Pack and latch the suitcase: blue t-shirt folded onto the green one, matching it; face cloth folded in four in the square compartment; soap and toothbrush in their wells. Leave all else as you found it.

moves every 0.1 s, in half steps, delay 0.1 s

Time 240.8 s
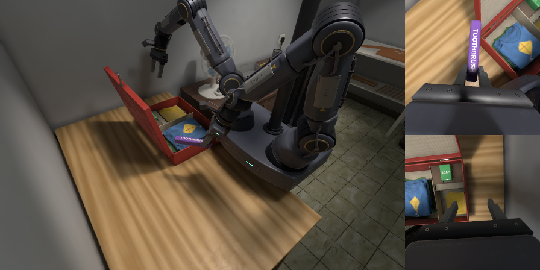C541 R437639538475595481440500580070e491545492 L503646409454588510521501598025e572533374

hold
hold
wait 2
L501500499
hold
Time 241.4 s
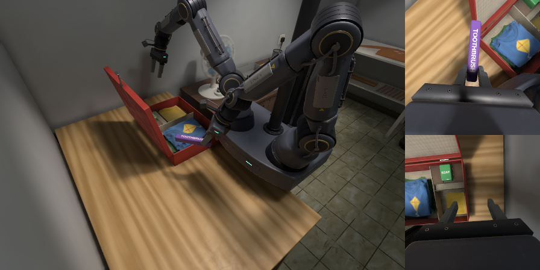C541 R437639538475595481440500580070e491545492 L503646409454588510522500597025e571534374

hold
hold
L501500528500514500500
L501502558500528500500
L497502568500534500500
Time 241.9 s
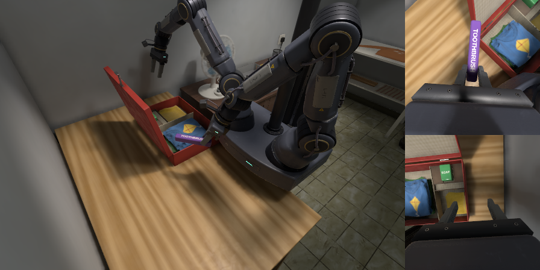C541 R437639538475595481440500580070e491545492 L503646411455588512526500597025e570534375

L490504570501534501500
L482508567501530501500
L473510568500526500500
L461514573500524500500
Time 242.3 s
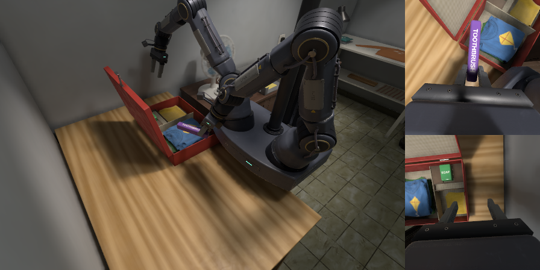C541 R437639538475595481440500580070e491545492 L500647426459588522548501588025e561537375

L452520576501524501500
L445524577501524501500
L441526579501524501500
L438528579500522500500e414572514
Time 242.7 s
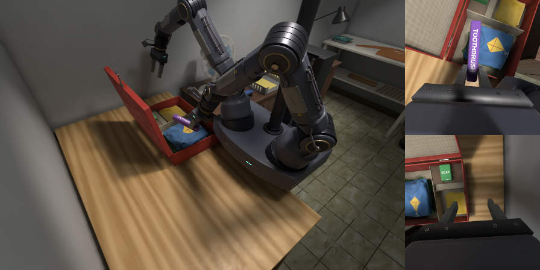C541 R437639538475595481440500580070e491545492 L490652442464588529563500577025e545546379

L442526575500522500500e423576516
L445526572501520501500e433574523
L451524569501516501500
L455524561501510501500
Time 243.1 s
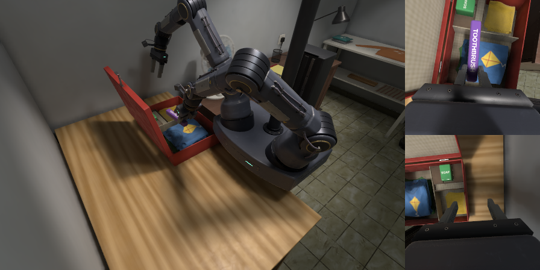C541 R437639538475595481440500580070e491545492 L476658459469589535575500566025e528562383

L456524560
L457524559
L460522556499502501500
L461524554
